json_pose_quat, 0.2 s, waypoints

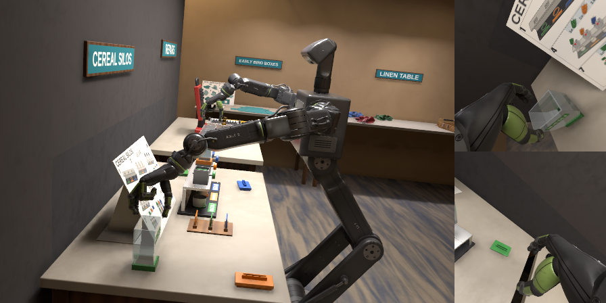R 471 -399 294, -1 -1 -100, 100 1 -1, 67, tips 15 5 124, 24 88 125, 6 88 125, -10 40 66, -21 39 59. L 576 617 166, 0 37 -93, -100 -1 0, 65, tips 15 -7 125, 24 -87 125, 6 -87 125, -10 -41 66, -22 -39 60. Base. Camera 385 1697 605, 0 -97 -22, -99 -2 10
{"right": {"position": [0.471, -0.399, 0.294], "rotation": [0.002, -0.705, -0.709, 0.006], "gripper": 0.067, "thumb": [0.015, 0.005, 0.124], "index": [0.024, 0.088, 0.125], "middle": [0.006, 0.088, 0.125], "ring": [-0.010, 0.040, 0.066], "little": [-0.021, 0.039, 0.059]}, "left": {"position": [0.576, 0.617, 0.166], "rotation": [0.134, -0.698, 0.690, 0.135], "gripper": 0.065, "thumb": [0.015, -0.007, 0.125], "index": [0.024, -0.087, 0.125], "middle": [0.006, -0.087, 0.125], "ring": [-0.010, -0.041, 0.066], "little": [-0.022, -0.039, 0.060]}, "base": [0.000, 0.000, 0.000]}

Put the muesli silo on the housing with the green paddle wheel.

{"right": {"position": [0.471, -0.398, 0.293], "rotation": [-0.001, -0.705, -0.709, 0.002]}, "left": {"position": [0.578, 0.612, 0.129], "rotation": [0.131, -0.698, 0.691, 0.133], "index": [0.024, -0.086, 0.125], "middle": [0.006, -0.086, 0.125], "little": [-0.021, -0.039, 0.060]}}
